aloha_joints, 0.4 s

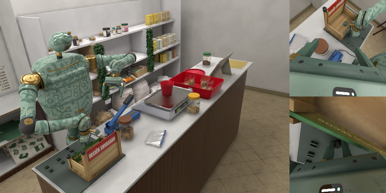R joints 61 38 -90 107 90 -95 61, 369 -153 22, 1 0 -100, 64 -77 1, 22. L joints 88 57 -81 132 100 -62 31, 388 90 307, 31 -62 -72, -90 -45 0, 110. Torso joints 530. Base. Camera 1396 -816 942, -56 70 -44, 79 61 -5
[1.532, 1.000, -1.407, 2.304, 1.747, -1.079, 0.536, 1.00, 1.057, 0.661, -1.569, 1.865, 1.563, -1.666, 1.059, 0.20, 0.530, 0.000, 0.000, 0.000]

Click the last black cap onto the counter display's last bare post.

[1.532, 1.000, -1.407, 2.305, 1.747, -1.079, 0.536, 1.00, 1.106, 0.674, -1.565, 1.910, 1.626, -1.710, 1.097, 0.00, 0.530, 0.000, 0.000, 0.000]
